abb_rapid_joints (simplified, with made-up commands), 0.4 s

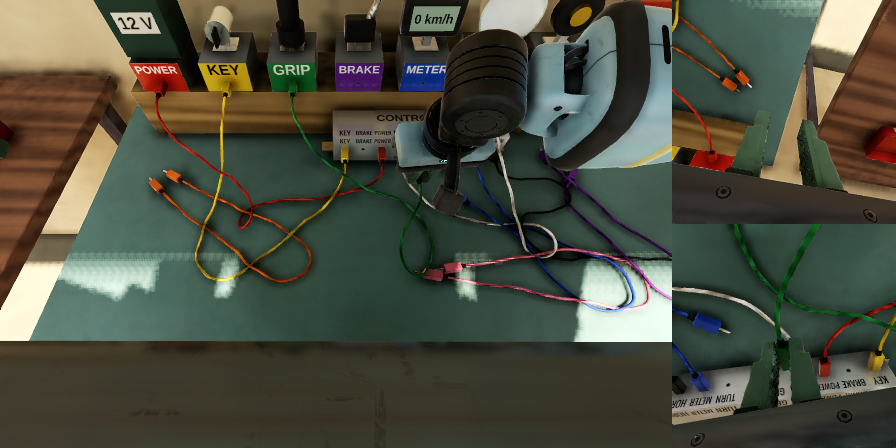R joints 118 37 -95 116 70 -81 75, 501 -129 75, 29 2 -96, -10 99 -1, 11. L joints 112 83 -65 124 88 -91 40, 440 402 200, 31 -1 -95, 1 100 -1, 27. Torso joints 376. Base. Head 0 60. Camera 191 0 461, 50 0 -87, 0 -100 0
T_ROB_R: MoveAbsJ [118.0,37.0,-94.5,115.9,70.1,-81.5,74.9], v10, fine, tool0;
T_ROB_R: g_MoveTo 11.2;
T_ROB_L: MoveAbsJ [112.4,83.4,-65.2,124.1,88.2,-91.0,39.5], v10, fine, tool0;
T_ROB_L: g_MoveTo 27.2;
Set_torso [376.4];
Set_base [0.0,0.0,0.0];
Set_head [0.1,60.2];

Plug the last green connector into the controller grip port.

T_ROB_R: MoveAbsJ [115.2,36.7,-96.6,107.4,66.3,-77.1,74.0], v150, fine, tool0;
T_ROB_R: g_MoveTo 0.2;
T_ROB_L: MoveAbsJ [112.5,83.4,-65.2,124.1,88.2,-91.1,39.5], v10, fine, tool0;
Set_base [-0.1,0.3,0.0];
